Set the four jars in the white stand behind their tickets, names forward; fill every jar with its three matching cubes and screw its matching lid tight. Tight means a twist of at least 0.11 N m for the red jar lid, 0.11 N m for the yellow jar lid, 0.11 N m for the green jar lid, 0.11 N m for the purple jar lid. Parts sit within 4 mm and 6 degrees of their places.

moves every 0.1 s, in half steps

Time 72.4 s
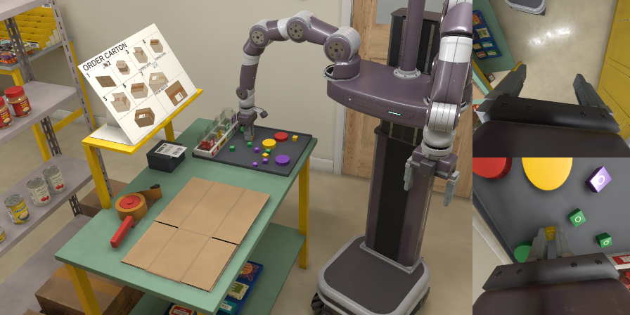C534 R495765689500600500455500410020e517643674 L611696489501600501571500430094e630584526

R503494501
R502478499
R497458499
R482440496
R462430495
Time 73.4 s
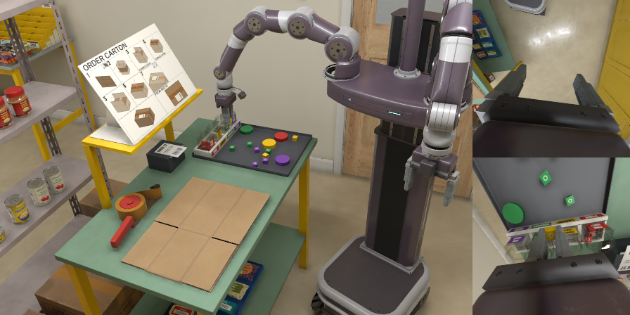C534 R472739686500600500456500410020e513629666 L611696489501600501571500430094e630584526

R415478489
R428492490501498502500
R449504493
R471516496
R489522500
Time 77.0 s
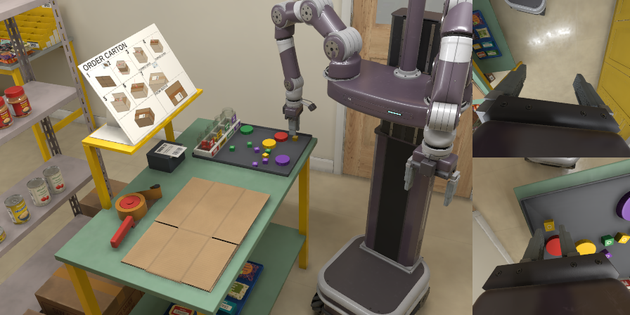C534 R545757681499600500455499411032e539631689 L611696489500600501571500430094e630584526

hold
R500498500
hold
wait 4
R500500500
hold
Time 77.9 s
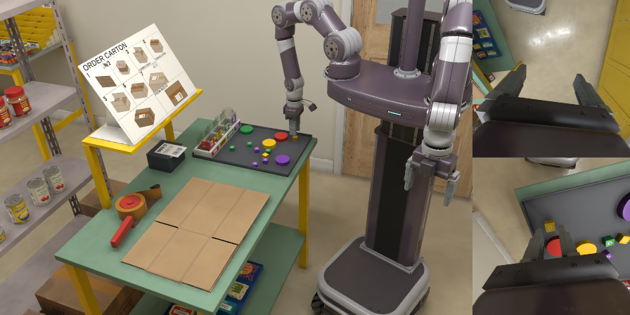C534 R545757681500600500455500411032e539632689 L611696489500600501571500430094e630584526

hold
hold
R503516501
R505532502500498500500
R504534500
R502526499
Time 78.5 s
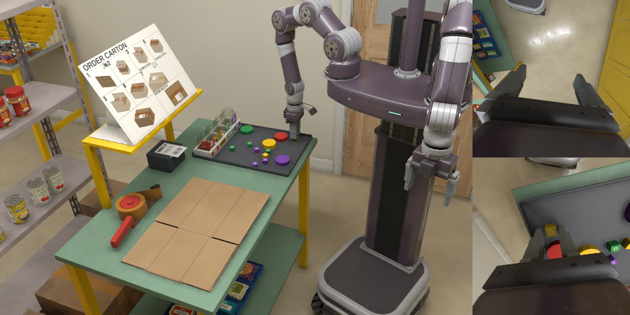C534 R545763682500600500456500410032e539637690 L611696489500600501571500430094e630584526

R502512499
R502502499
hold
R502498499500500500468
hold
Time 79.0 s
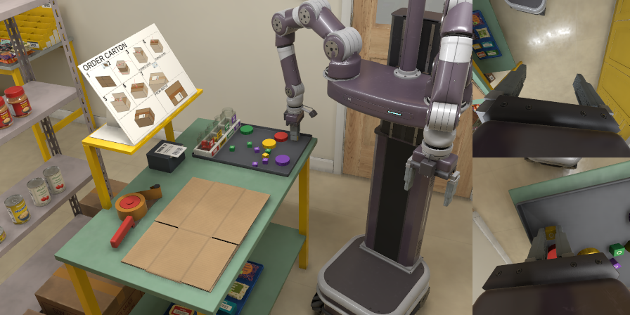C534 R545765682500600500456500410020e539639690 L611696489500600501571500430094e630584526

hold
hold
R500496500
R498478501
R494460500500498500500
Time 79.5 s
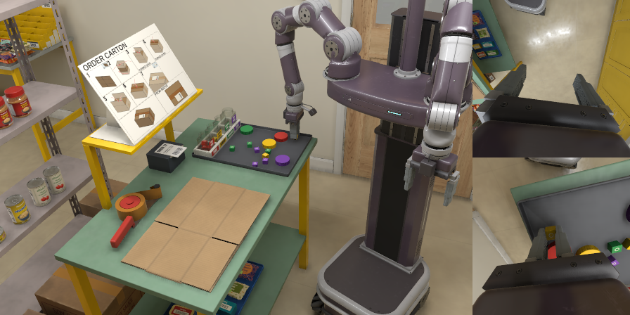C534 R545763682500600500456500410020e539637690 L611696489501600501571500430094e630584526

R477458500500494500500
R453462500500488500500
R430468500500482500500
R413472502500478500500
R405472503500476500500
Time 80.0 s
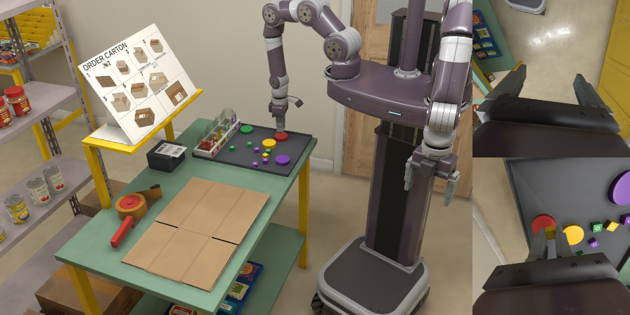C534 R527752682500600501470501405020e530627681 L611696489501600501571500430094e630584526

R403472502498476501500
R403474504498480501500e455482472 Le501500502
R404474506500484500500e458488473
R403474504501490502500
R403472502
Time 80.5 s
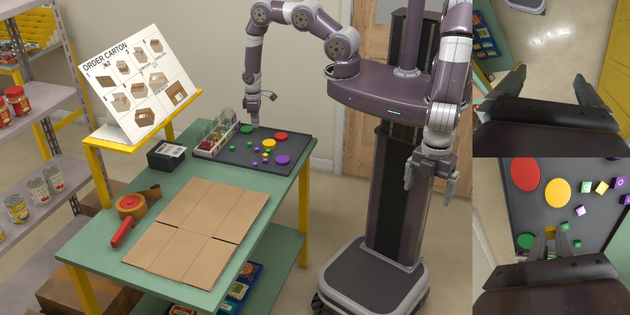C534 R500745683500600500484500401020e519622672 L611696489501600501571500430094e630584526

R403472502501506502500
R403472502500512500500
R404472501500518500500
R405474503501522502500
R405480503501522502500
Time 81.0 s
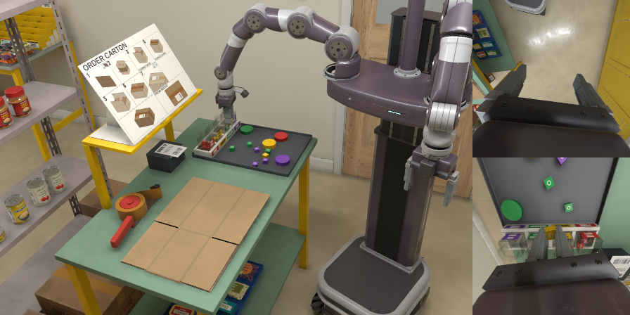C534 R473738683501600500469500405020e512626665 L611696489501600501571500430094e630584526

R409488502501520502500
R424498502501518502500
R443506502501514502500
R468516501501508504500
R490522502501504504500
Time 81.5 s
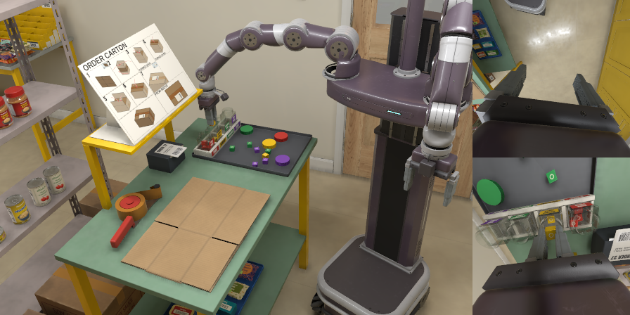C534 R456739684501600500458501409020e508641662 L611696489501600501571500430094e630584526

R501514502
hold
hold
hold
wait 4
R504496500
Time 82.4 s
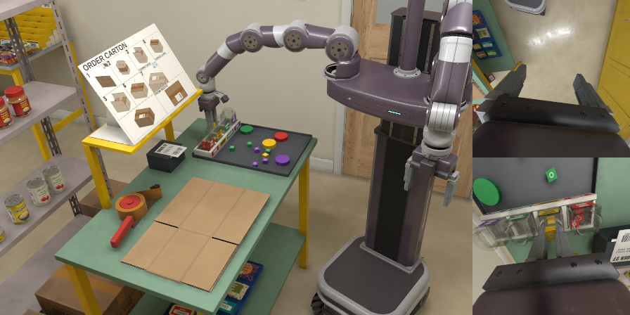C534 R456741684500600501457500410020e508643663 L611696489501600501571500430094e630584526

hold
hold
hold
R502498499500500500510
R502498499500500500509
hold
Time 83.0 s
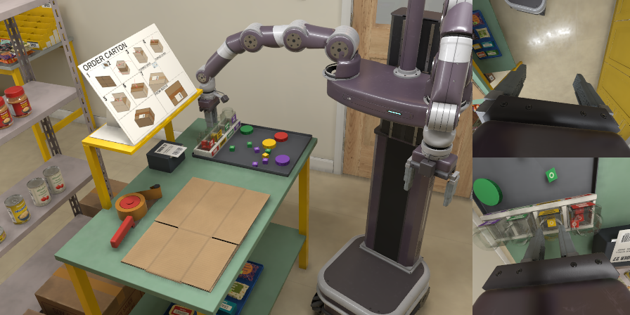C534 R456741684500600500457501410030e508643663 L611696489501600501571500430094e630584526

hold
R508490497498498501508
R513478495498492501500
R525478487500478500500
R544490475500460500500
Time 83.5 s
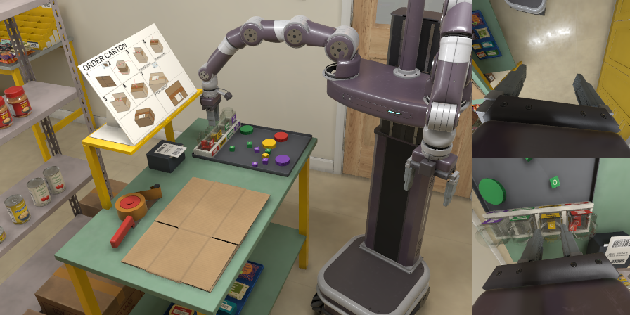C534 R460738681500600500469500405037e508637662 L611696489501600501571500430094e630584526

R563504464500442500500
R578516456500426500500
R585524452497418499500
R586530451497418499500
R586532451499420498500
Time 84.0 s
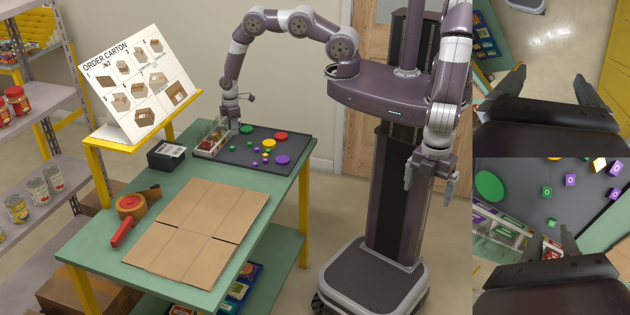C534 R481745669500600500539500408037e511626659 L611696489501600501571500430094e630584526

R586530451500422500500
R585530452500432500500
R587532453499442498500
R583530454497456499500
R572526458498470501500
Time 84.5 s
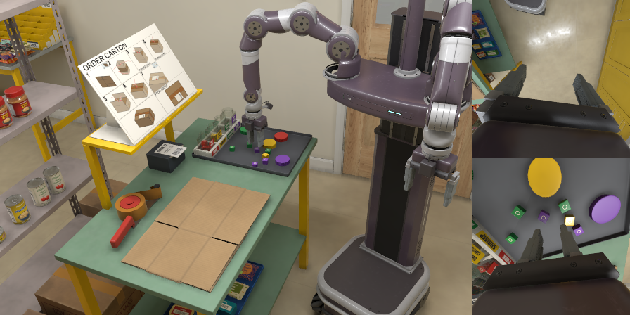C534 R503754656500600500582500443037e511628654 L611696488501600501571500430094e630584526

R558522468500482500500
R543514478500492500500
R526506488500496500500
R511502496
hold
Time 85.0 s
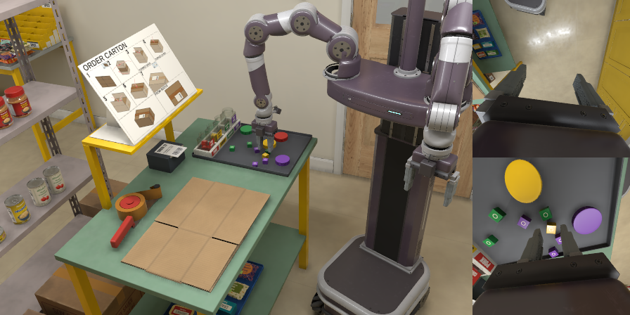C534 R511757651500600501586501448037e511631651 L611696488501600501571500430094e630584526

hold
hold
hold
R499514498500508500497
R498532494500514500500
R499534496500510500500
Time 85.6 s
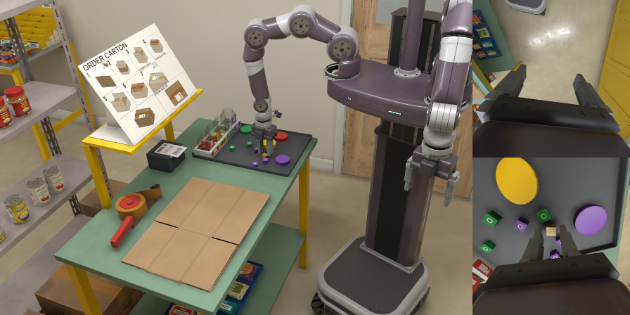C534 R510761651500600500583500444034e510635650 L611696488500600501571500430094e630584526

R500526500500504500466
R503512501
hold
hold
R503500501
R501482502
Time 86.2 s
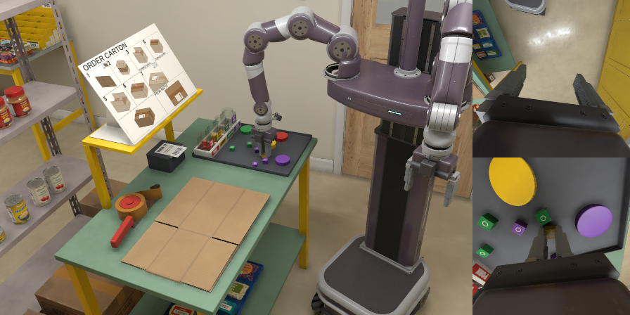C534 R510764650500600500582500442020e510638650 L611696488501600501571500430094e630584526

R497462503
R481452513500502500500
R462452525500506500500
R443454536500510500500
R430456543500514500500e494468524 Le501500502
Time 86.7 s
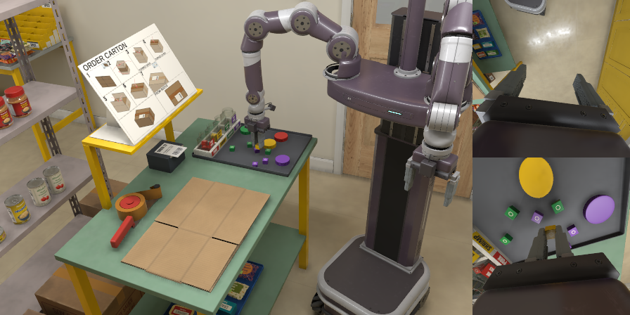C534 R502753656500600500579500439020e511627653 L611696488500600501571500430094e630584526

R426458547500526500500
R426458547500542500500
R424458547500558500500
R424458547502572499500
R424464549503582501500
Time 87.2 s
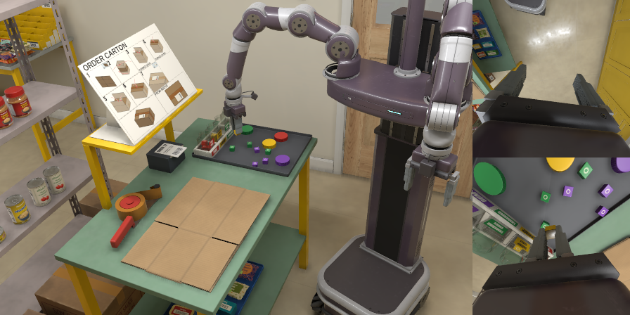C534 R481741668501600500544499410020e511623658 L611696489501600501571500430094e630584526

R421470551503586501500
R420480549501584502500
R426490547501580502500
R440500539501566502500
R455506529503550501500
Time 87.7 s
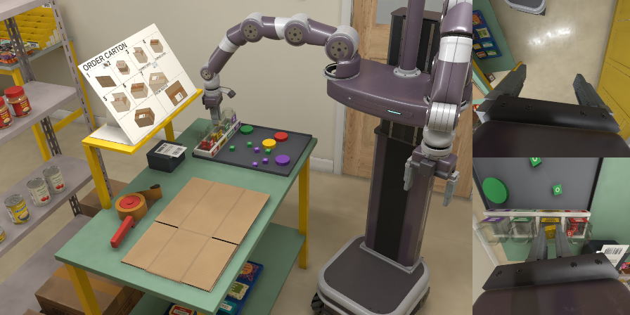C534 R460737681501600499470500405020e508635662 L611696489501600501571500430094e630584526

R474516516503530501500
R489522506501512502500
R498514501
hold
R504500500501500502500
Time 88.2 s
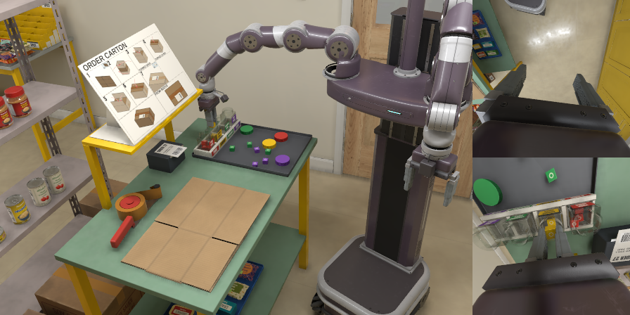C534 R456741684501600500457500410020e508643663 L611696489501600501571500430094e630584526

hold
hold
R502496499
hold
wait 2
R500498500500500500510
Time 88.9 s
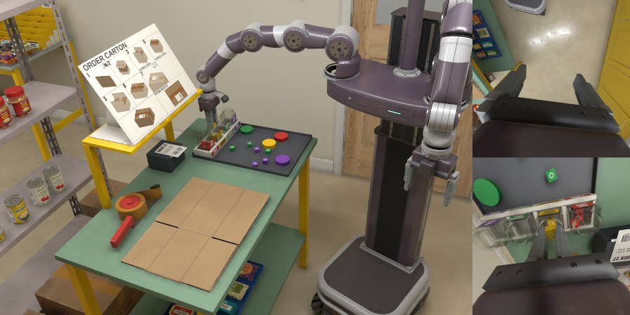C534 R456741684500600500457500410021e508642663 L611696489501600501571500430094e630584526

R498498501500500500509
hold
hold
R504496500500500500503
R509484497
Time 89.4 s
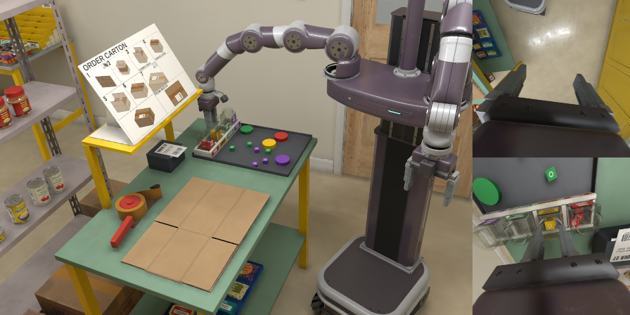C534 R456741684500600500457500410032e508643663 L611696489501600501571500430094e630584526

R519476493
R537482484500498500500
R559496476500496500500
R576510468498496501500
R587520464498496501500
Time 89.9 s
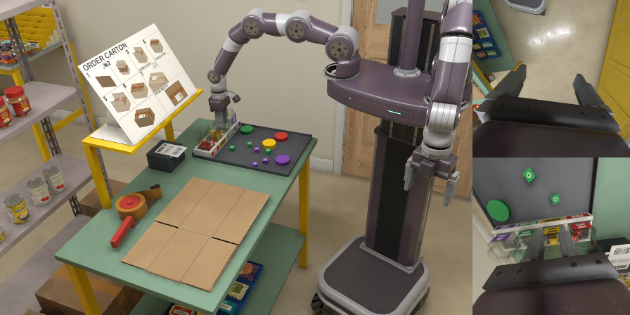C534 R470740678499600500459500409032e510630662 L611696489501600501571500430094e630584526

R591528462499496498500
R591530462499496498500
R592532462500496500500
R592532462500496500500
R591532462499496498500
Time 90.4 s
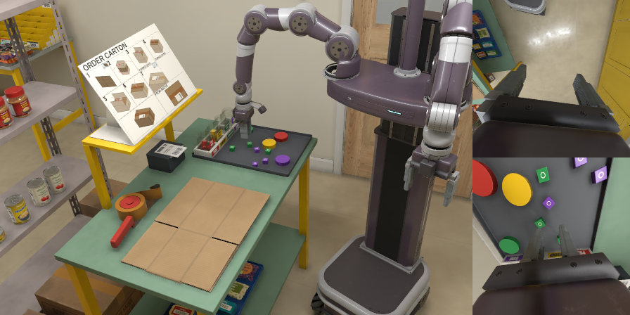C534 R492749668499600500462500407032e512626660 L611696489501600501571500430094e630584526

R589530463499496498500
R581528466
R572524471500498500500
R554518478
R535510485
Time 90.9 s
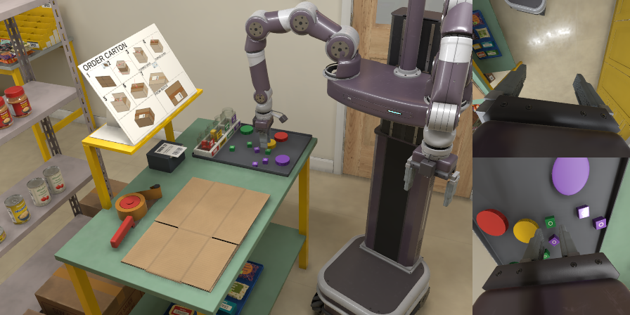C534 R512757659500600500465500406032e513630658 L611696488501600501571500430094e630584526

R519504493
hold
hold
hold
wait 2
R503516501500494500500 Le503506508
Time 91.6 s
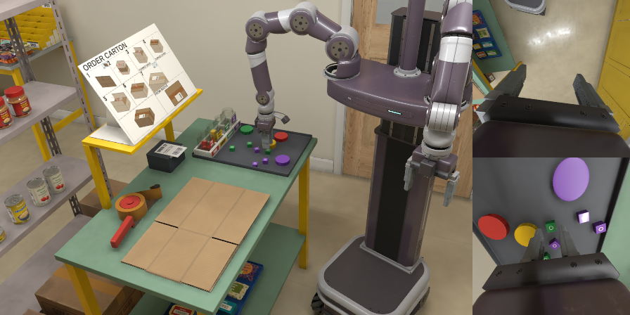C534 R514757658500600500465500406032e513631658 L611696489501600501571500430094e630584526

R503532501498490501500
R503534501
R503524501500498500500
R504514499
hold
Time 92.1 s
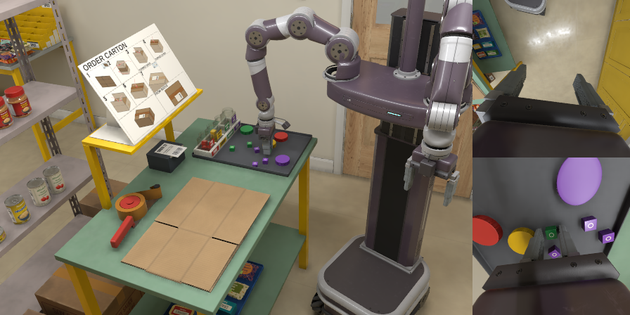C534 R514765659500600500469500405032e512638659 L611696489501600501571500430094e630585527

hold
R503498501501500502468
R503498501
R503498501500500500500
hold
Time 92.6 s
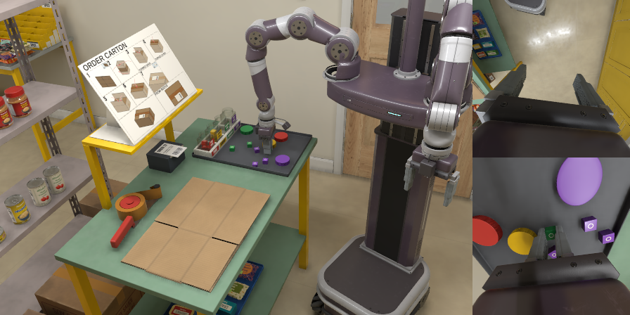C534 R514765659500600500469500405020e512639659 L611696489501600501571500430094e630585527

R502494499
R500478500
R496460506
R483454517500504500500
R466456530500506500500
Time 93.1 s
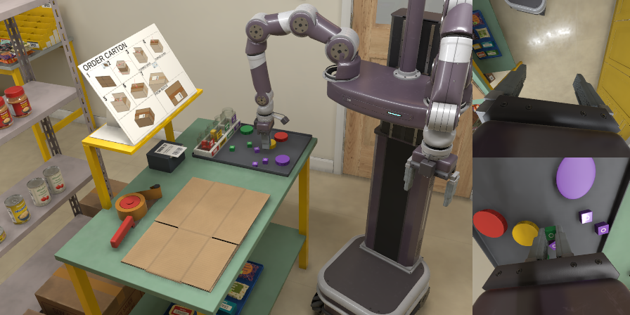C534 R512758660500600500468500405020e513632659 L611696488501600501571500430094e630585527

R448460545500506500500
R435464556499508498500
R429466561500508500500
R429464561500506500500
R429464560500506500500
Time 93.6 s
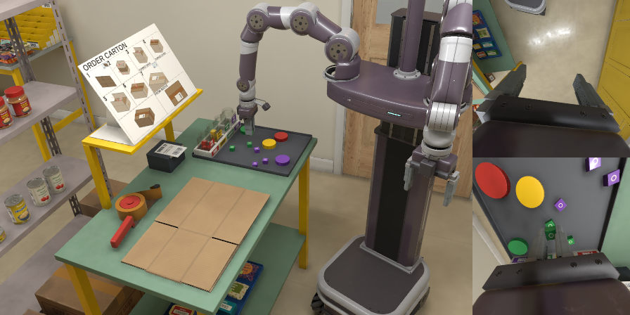C534 R496749673500600500463500407020e515625665 L611696489501600501571500430094e630585527

R429464560501506502500
R431464562
R430464560503504501500
R430470560
R433476557501504502500
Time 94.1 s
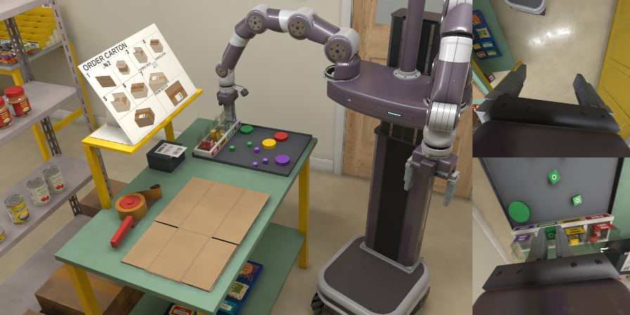C534 R475739692501600500458500409020e514629670 L611696489501600501571500430094e631585527

R445490548
R458504537
R476516522
R492522507
R500514500
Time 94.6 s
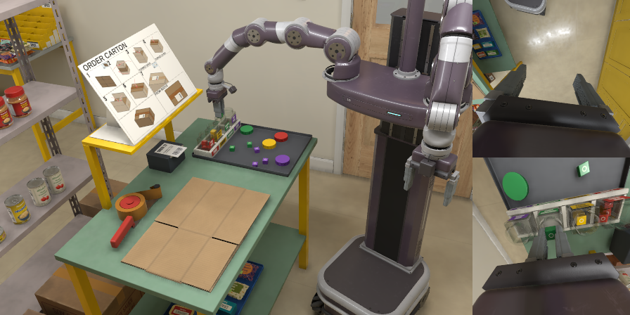C534 R464740700500600500457500410020e513642672 L611696489501600501571500430094e631585527

hold
hold
hold
hold
R503498501500500500510
R503498501500500500509
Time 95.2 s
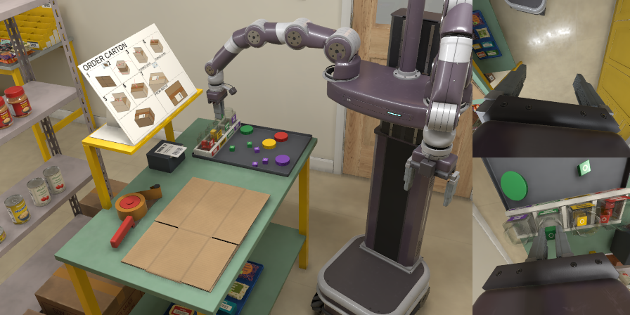C534 R464741700500600500457500410021e513642672 L611696489501600501571500430094e631585527

hold
hold
R505490496500500500503
R507476489500498500500
R512470474500492500500
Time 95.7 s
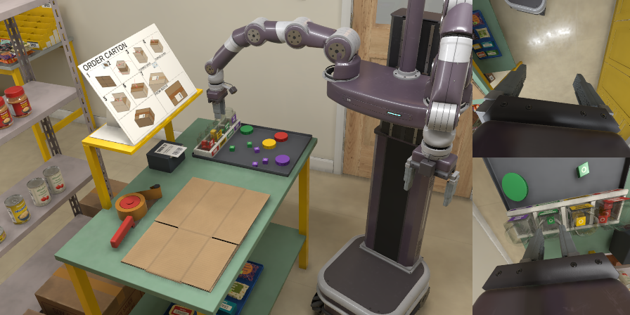C534 R465739699500600500458500409032e513640672 L611696489501600501571500430094e631585527

R519476454500486500500
R524498438500480500500
R526526433500478500500
R528548432499478498500
R527560435497478499500
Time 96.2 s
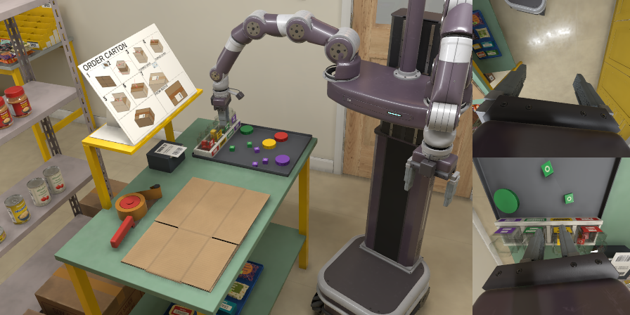C534 R471743683500600500475501403032e511633664 L611696488501600501571500430094e630585527

R525562440498480501500
R525556446500482500500
R520542456500486500500
R513526472498490501500
R509514484
